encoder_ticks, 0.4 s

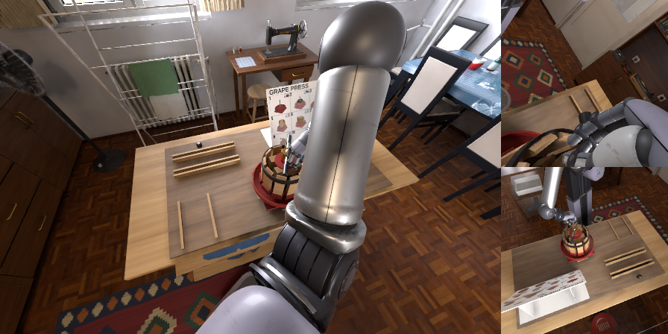R joints 155 29 -63 104 31 -80 -164, 241 -415 225, 2 8 -100, 21 97 8, 4, tips 13 30 105, 20 47 105, 5 47 105, -9 34 55. Torso joints 820. Base. Head -46 53. Camera 101 -56 684, 42 -43 -80, -72 -70 0
3816,2383,1331,3228,2401,1136,180,4,13,30,105,20,47,105,5,47,105,-9,34,55,820,0,0,2048,1528,2651

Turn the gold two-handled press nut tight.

3713,2370,1499,3110,2476,1129,313,5,13,31,105,20,47,105,5,48,105,-9,34,55,819,0,0,2048,1528,2651
